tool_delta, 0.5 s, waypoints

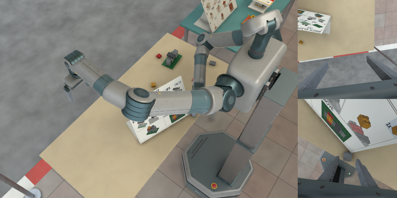R 241 1598 929, 1 100 1, 28 -1 96, 55. L -376 1083 762, -16 98 13, -63 0 -78, 128. Base. Camera 1658, -4 84 54, 100 4 0

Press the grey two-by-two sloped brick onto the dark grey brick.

R501501515500501500500 L500501501500500500500 B500500500
